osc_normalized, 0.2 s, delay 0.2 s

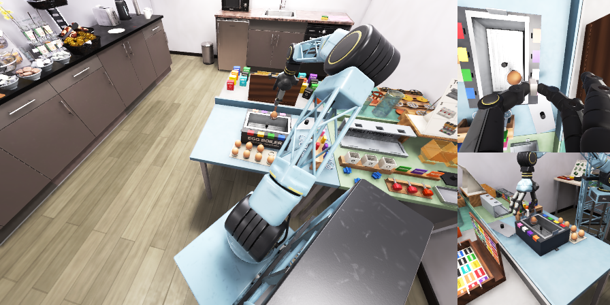R 501 -675 994, 18 -4 -98, 57 -81 14, 10, tips 0 -18 176, 30 98 175, 0 15 178, -30 94 176. Camera -1 153 1584, 48 -41 -77, -65 -76 0

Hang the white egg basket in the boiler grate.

[0.007, -0.003, -0.074, 0.000, 0.000, 0.000, 1.00, 0.000, 0.000, 0.000, 0.000, 0.000, 0.000, 0.000, 0.000, 0.000, 0.000, 0.000, 0.000]
